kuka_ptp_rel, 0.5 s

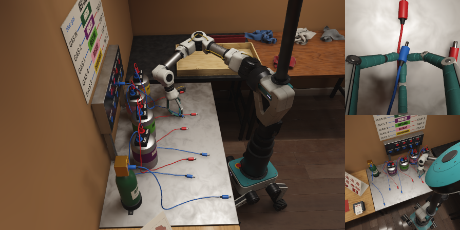R joints 110 71 -114 101 -73 83 155, 446 -309 21, -22 19 -96, 63 77 1, 13, tips 0 -14 199, 11 10 199, -9 6 198. Torso joints 242. Base. Camera 848 792 1181, -22 -68 -70, -94 33 -2

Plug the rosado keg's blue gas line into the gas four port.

PTP_REL {A1 -0.24, A2 0.01, A3 -0.05, A4 -0.06, A5 -0.10, A6 -0.24, A7 -0.11}
GRIP(0.0)
SET_thumb({thumb_x 0.0, thumb_y -5.7, thumb_z 2.9})
SET_index({index_x 7.1, index_y 4.1, index_z 4.8})
SET_middle({middle_x -6.3, middle_y 4.4, middle_z 4.7})
